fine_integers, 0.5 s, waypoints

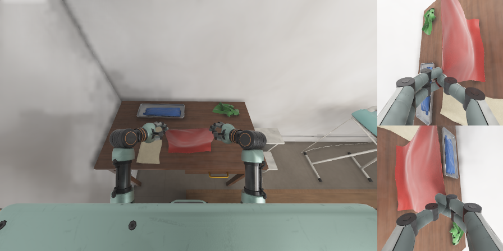R 485 -112 1076, 62 41 -67, 74 0 68, 0, tips 0 1 143, 12 0 145, -12 7 146. L 484 145 1075, 60 -45 -66, -74 0 -67, 0, tips 0 3 145, 12 -5 147, -12 -5 147. Base. Head 0 55. Camera 124 26 1630, 57 -1 -82, 0 -100 2
48495,-11167,107554,17356,20471,11412,0,0,117,14286,1151,-24,14515,-1151,685,14610,48448,14496,107533,-17261,20789,-11861,0,0,306,14511,1152,-455,14692,-1151,-470,14666,0,0,0,10,9590

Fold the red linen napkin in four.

52032,-11175,104114,17319,20197,11099,0,0,1136,13688,1152,-854,14049,-1152,-372,14127,51945,14514,104042,-17293,20406,-11449,48,0,-1157,13728,1151,870,14034,-1151,700,14086,-3,-4,-2,21,9588
